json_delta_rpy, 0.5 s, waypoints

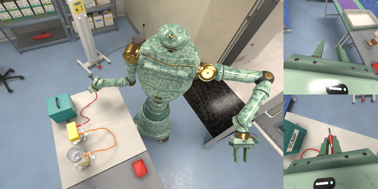R 193 -547 126, -17 -57 -80, -96 29 0, 15. L 463 520 306, 78 26 -57, 31 -95 0, 40. Base. Camera 774 18 1162, -53 -13 -84, -29 96 4

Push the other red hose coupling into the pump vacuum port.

{"right": {"position": {"x": 38.4, "y": -26.3, "z": 4.8}, "rotation": {"roll": -5.2, "pitch": 1.1, "yaw": 32.4}, "grip": 0.00}, "left": {"position": {"x": 0.2, "y": -0.1, "z": 0.0}}}
